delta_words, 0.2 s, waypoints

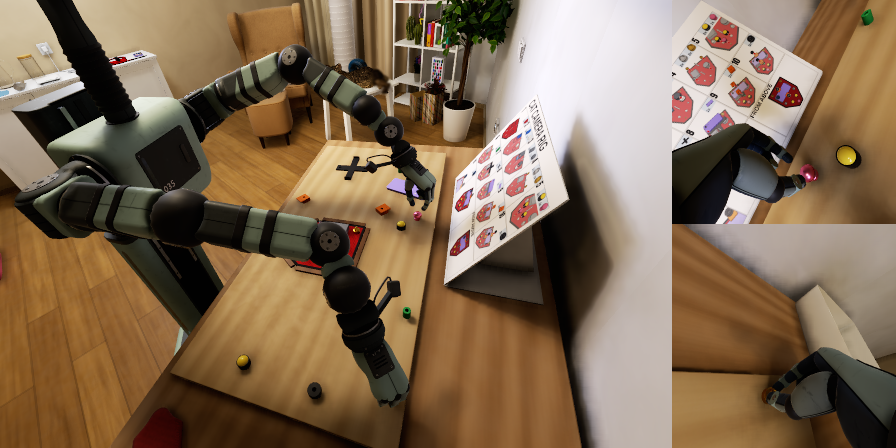R 26 557 201, 0 100 0, 45 0 -89, 0, tips 13 33 104, 14 47 105, 5 37 54, -8 36 47. L 155 527 642, 0 100 0, -78 -1 63, 9, tips 12 -24 105, 13 -56 106, 5 -36 65, -8 -34 55. Base. Camera 590, -8 66 75, 99 11 0

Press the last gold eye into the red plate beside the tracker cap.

R left 1 down 2 near 1 tipaway 0 open 1t501507498i501494498m500500500r500500500 L right 0 open 52t500531499i503470499m498466539r500500499 B500500500
